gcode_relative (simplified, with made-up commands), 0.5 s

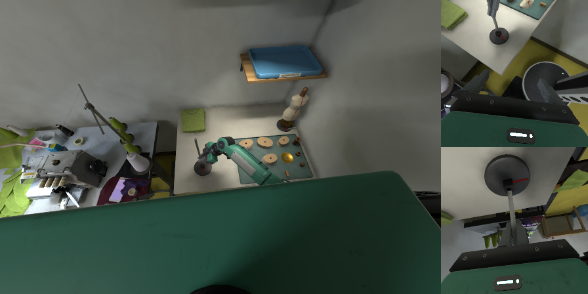R 496 55 133, 2 70 -71, -100 3 0, 10. L 248 254 206, 39 -54 -74, -89 -42 -16, 110. Base. Camera 118 -23 916, 49 -5 -87, -12 -99 -1

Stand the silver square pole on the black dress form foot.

T1 G91 G1 X1.9 Y1.5 Z-4.8 A0.0 B0.0 C0.0 S0.0
